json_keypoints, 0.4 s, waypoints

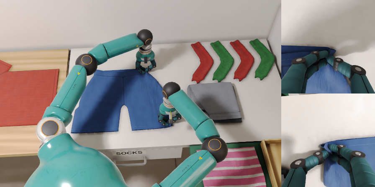R 537 -10 15, 1 0 -100, -69 73 0, 0, tips 0 -5 141, 12 8 143, -12 9 144. L 701 269 17, 2 1 -100, 68 -73 1, 0, tips 0 6 141, 12 -8 144, -12 -9 144. Base. Camera -172 -493 1377, 44 40 -80, 65 -76 -2
{"right": {"points": [536.6, -9.9, 135.0, 544.3, -17.0, 15.0, 530.6, -2.4, 14.9], "thumb": [0.0, -5.4, 140.6], "index": [11.5, 8.3, 143.2], "middle": [-11.5, 8.9, 143.6]}, "left": {"points": [699.2, 267.8, 136.6, 707.9, 261.2, 16.7, 694.2, 275.8, 16.6], "thumb": [0.0, 6.0, 141.1], "index": [11.5, -7.7, 144.1], "middle": [-11.5, -8.7, 144.4]}, "base": [0.0, 0.0, 0.000]}

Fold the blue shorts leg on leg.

{"right": {"points": [534.2, -6.6, 132.2, 541.8, -14.0, 12.2, 527.6, 0.9, 12.2], "thumb": [0.0, 8.8, 134.0], "index": [11.5, -4.1, 138.7], "middle": [-11.5, -4.0, 138.9]}, "left": {"points": [697.7, 271.5, 132.8, 705.9, 265.1, 12.8, 692.2, 279.8, 12.8], "thumb": [0.0, -9.4, 133.5], "index": [11.5, 5.6, 138.3], "middle": [-11.5, 4.4, 138.5]}, "base": [0.0, 0.1, 0.000]}
